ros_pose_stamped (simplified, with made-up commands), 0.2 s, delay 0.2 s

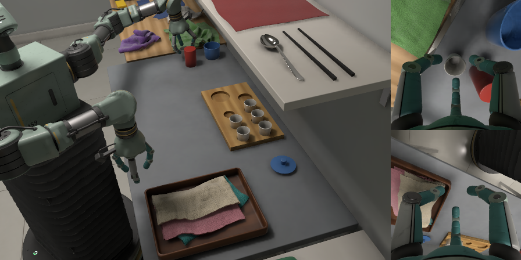R 461 60 114, 0 0 -100, -76 64 0, 50, tips 0 -33 147, 29 16 146, -29 17 146. L -1 788 57, 8 15 -99, 84 52 15, 60, tips 0 38 146, 33 -19 147, -33 -19 147. Base. Camera 1114 -369 899, -52 55 -65, 76 64 -6
right_pose: {position: {x: 0.4606, y: 0.0603, z: 0.1139}, orientation: {x: 0.421, y: -0.907, z: 0.000, w: 0.000}}
right_gripper: {position: 0.0504}
right_thumb: {thumb_x: 0.0000, thumb_y: -0.0332, thumb_z: 0.1467}
right_index: {index_x: 0.0286, index_y: 0.0164, index_z: 0.1463}
right_middle: {middle_x: -0.0291, middle_y: 0.0165, middle_z: 0.1462}
left_pose: {position: {x: -0.0009, y: 0.7883, z: 0.0570}, orientation: {x: -0.485, y: -0.870, z: -0.086, w: 0.004}}
left_gripper: {position: 0.0599}
left_thumb: {thumb_x: 0.0000, thumb_y: 0.0377, thumb_z: 0.1463}
left_index: {index_x: 0.0332, index_y: -0.0192, index_z: 0.1470}
left_middle: {middle_x: -0.0329, middle_y: -0.0187, middle_z: 0.1467}
base: {forward: 0.0000, left: 0.0000, turn_left: 0.000}

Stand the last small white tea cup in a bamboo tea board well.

right_pose: {position: {x: 0.4606, y: 0.0601, z: 0.1140}, orientation: {x: 0.421, y: -0.907, z: -0.001, w: 0.001}}
right_gripper: {position: 0.0507}
right_thumb: {thumb_x: 0.0000, thumb_y: -0.0333, thumb_z: 0.1462}
right_index: {index_x: 0.0283, index_y: 0.0164, index_z: 0.1463}
right_middle: {middle_x: -0.0290, middle_y: 0.0165, middle_z: 0.1462}
left_pose: {position: {x: -0.0011, y: 0.7880, z: 0.0385}, orientation: {x: -0.485, y: -0.870, z: -0.086, w: 0.003}}
left_gripper: {position: 0.0600}
left_thumb: {thumb_x: 0.0000, thumb_y: 0.0378, thumb_z: 0.1463}
left_index: {index_x: 0.0330, index_y: -0.0192, index_z: 0.1470}
left_middle: {middle_x: -0.0323, middle_y: -0.0191, middle_z: 0.1466}
